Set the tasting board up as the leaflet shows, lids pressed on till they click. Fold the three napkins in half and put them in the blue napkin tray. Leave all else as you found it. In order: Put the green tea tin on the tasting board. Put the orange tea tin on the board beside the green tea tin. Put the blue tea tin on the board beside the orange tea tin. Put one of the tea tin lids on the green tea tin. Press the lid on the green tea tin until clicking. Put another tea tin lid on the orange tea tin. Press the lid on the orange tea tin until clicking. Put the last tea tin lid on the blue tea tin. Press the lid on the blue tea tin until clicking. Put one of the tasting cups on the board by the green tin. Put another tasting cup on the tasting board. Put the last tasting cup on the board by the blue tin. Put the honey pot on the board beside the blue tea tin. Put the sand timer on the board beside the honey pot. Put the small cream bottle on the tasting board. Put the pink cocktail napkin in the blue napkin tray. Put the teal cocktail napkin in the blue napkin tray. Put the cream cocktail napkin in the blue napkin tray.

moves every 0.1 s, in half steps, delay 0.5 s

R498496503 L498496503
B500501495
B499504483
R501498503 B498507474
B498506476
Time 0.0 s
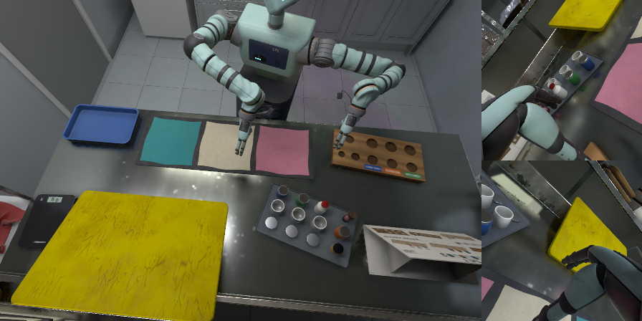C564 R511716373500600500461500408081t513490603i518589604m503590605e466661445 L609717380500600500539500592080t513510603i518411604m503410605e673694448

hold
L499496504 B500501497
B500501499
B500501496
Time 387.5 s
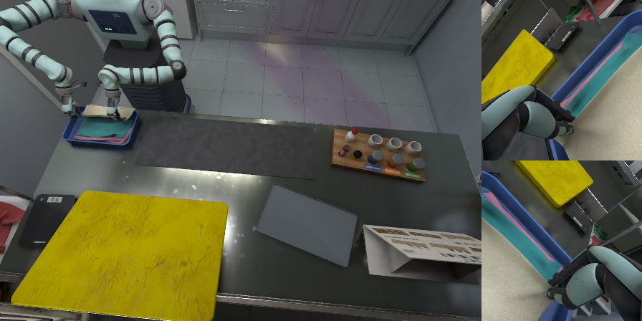C564 R313746427500600500489500401000t513527604i520536603m504536604e258673489 L362746424500600500510500599000t511466605i522461605m504457606e433716474

R497514479 L497514479
R497512479 L497512479
R499510483 L499510483
R499508487 L499508487
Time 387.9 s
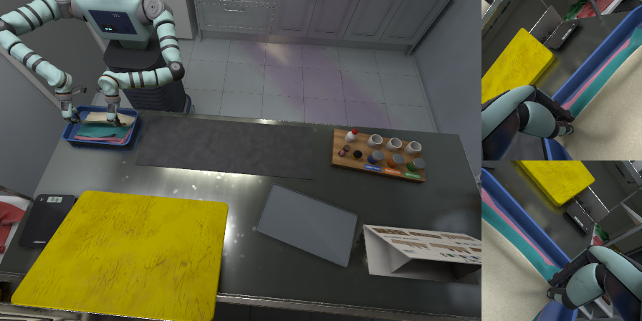C564 R313750422500600500489500401000t513527604i520536603m504536604e260676487 L361750419500600500510500599000t511466605i522461605m504457606e431717473

R498506492 L498504492
R499502494 L499502494
hold
hold
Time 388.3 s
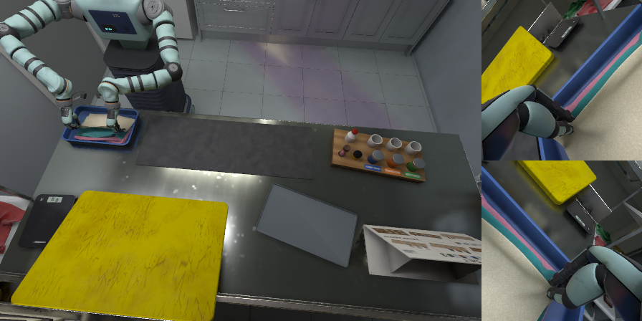C564 R312753417500600500489500401000t513527604i520536603m504536604e263680485 L360753413500600500511500599000t511466605i522461605m504457606e428718473

hold
R501500503 L502500501
R502502501 L502502501
R502504501 L502502501500502500500
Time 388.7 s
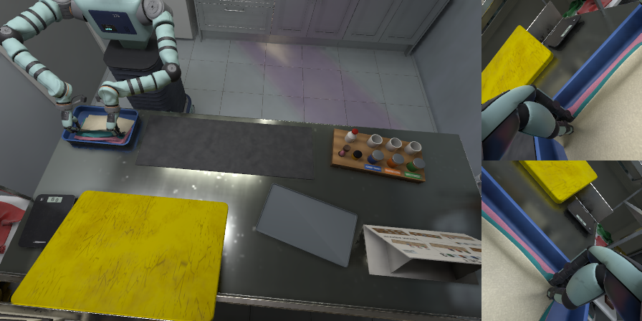C564 R312755414500600500489500401000t513527604i520536603m504536604e264681485 L360755411500600500511500599000t511466605i522461605m504457606e427718473

R501502503 L502502501
hold
hold
hold
Rt501513496i497496498m500498499 Lt503482494i495507497m500506497
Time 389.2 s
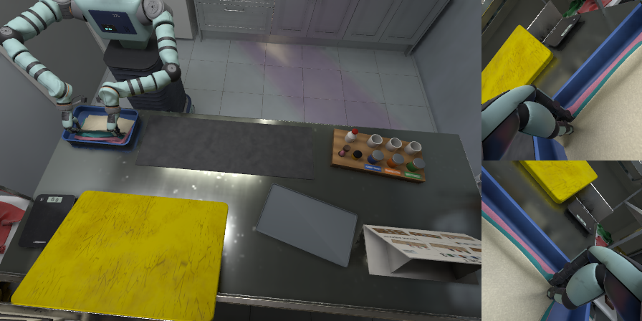C564 R312756414500600500489500401000t513527604i520536603m504536604e264682485 L360756411500600500511500599000t511466605i522461605m504457606e427718473

Rt500506499i498503501m499507501 Lt502494497i496499499m500498498
Rt500498500i498516502m499517501 L501496503t502507499i498488501m500490499
Rt500495501i499519502m499518501 Lt503512499i500484500m500488499
Rt500493501i499517500m499515501 Lt503514500i499483499m500489500
Ri500509500m500507501 Lt501508500i499490499m500494500
Rt500498500i500503500m500503500 Li499497500m500498500
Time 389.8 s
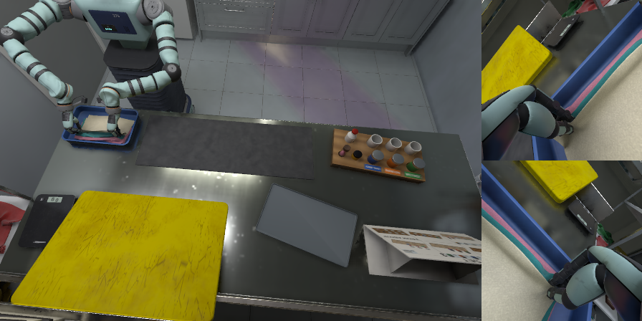C564 R312756414500600500489500401000t513527604i519537604m505536604e264682485 L360756411500600500511500599000t510466605i520460605m503456606e427718473

hold
hold
Ri500499500
hold
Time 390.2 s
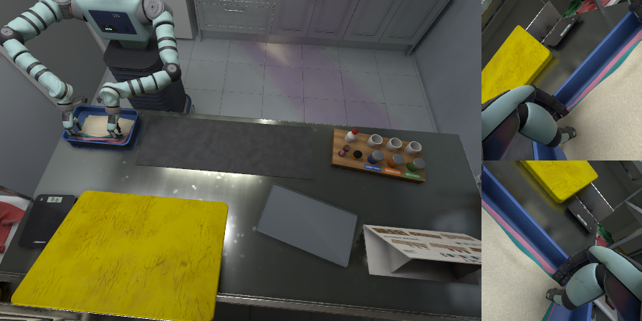C564 R312756414500600500489500401020t513523604i518556605m503556605e264682485 L360756411500600500511500599020t513477604i518444605m503444605e427718473

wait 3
R501494503501500503500t500494500i500506500m500505500 L500496500t500506500i500494500m500494500
R500492500t500489500i500512500m500511500 L501492496500498500500t500511500i500489500m500489500
R501486498 L498488492
R501482498 L498484489
R498476499t500497500 L500476493
R497472501 L501470496
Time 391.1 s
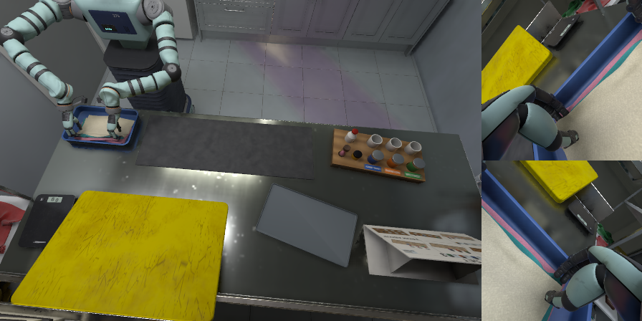C564 R312756414500600500489500401022t513522604i518557606m504557605e264681484 L360756411500600500511500599023t513479604i518443605m503443605e427718473

R498468503 L503464499
R497462508 L504460505
R498454513 L504454515
R499450519 L506448521
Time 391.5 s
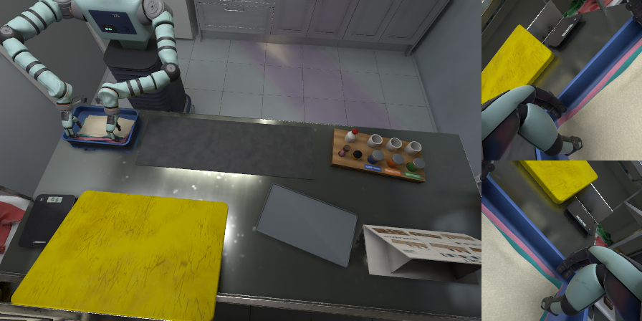C564 R312754413499600500489500401043t513512604i518568606m503568605e264680485 L360754408500600500510500599044t513489604i518432605m503432605e426717472

R502444530 L506444531
R500440539 L509442537
R502442544 L510442543
R501446549 L509444547
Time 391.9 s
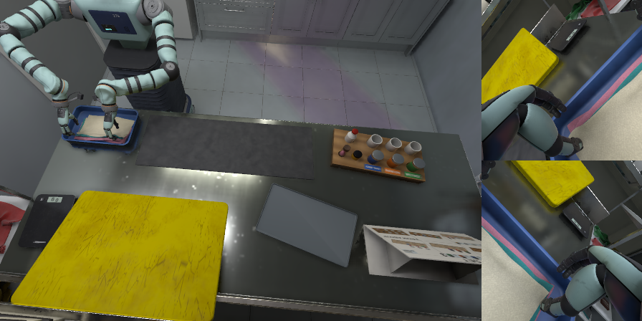C564 R311747414499600500489500401045t513511604i518568606m503568605e263675486 L361746408500600500511500599044t513489604i518432605m503432605e427713471

R501452549 L509450547502500501500
R502456544 L509456544
R500464536 L507466536
R500474529 L506474528
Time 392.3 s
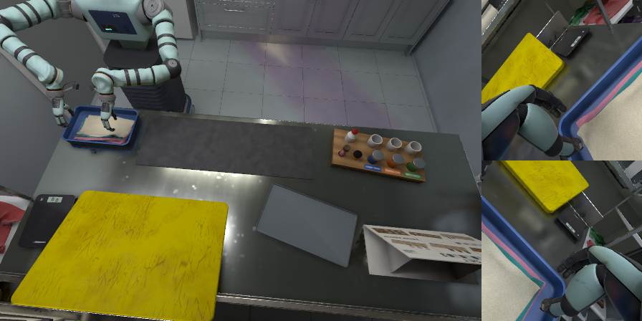C564 R311735421499600500489500401045t513511604i518568606m503568605e259666491 L362735415500600499511501599044t513489604i518432605m503432605e431708471

R501484520 L504482519
R501490513 L501488513
L500494507
R501496503
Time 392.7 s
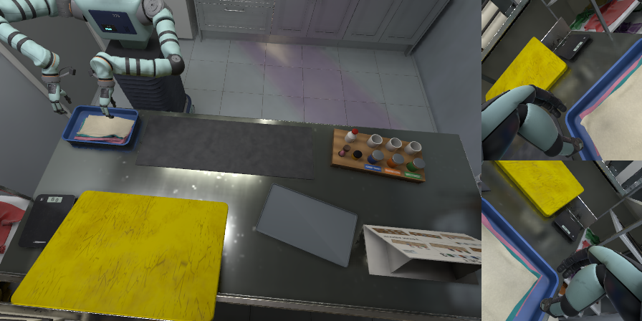C564 R312725430499600500489499401045t513511604i518568606m503568605e255659496 L364725425499600500511501599044t513489604i518432605m503432605e435703471

R501496503
L501496503
hold
hold
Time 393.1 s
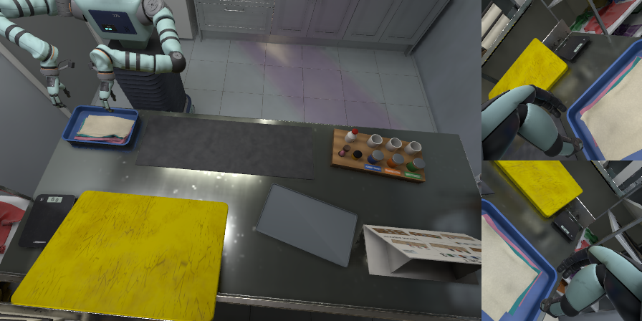C564 R312722434499600500489500401045t513511604i518568606m503568605e254657497 L365722428499600500511500599044t513489604i518432605m503432605e436701471

hold
hold
hold
hold
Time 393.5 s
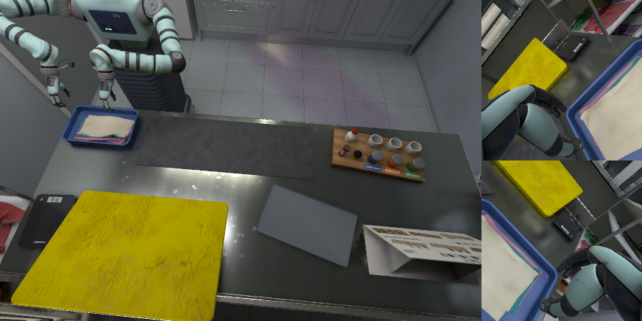C564 R312722434499600500489500401045t513511604i518568606m503568605e254657497 L365722428500600500510500599044t513489604i518432605m503432605e436701471

hold
hold
hold
hold
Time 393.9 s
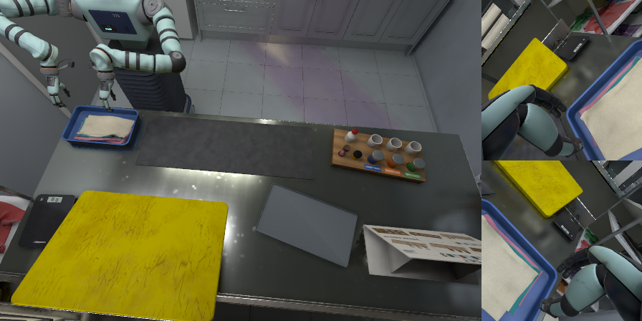C564 R312722434499600500489500401045t513511604i518568606m503568605e254657497 L365722428500600500510500599044t513489604i518432605m503432605e436701471

done
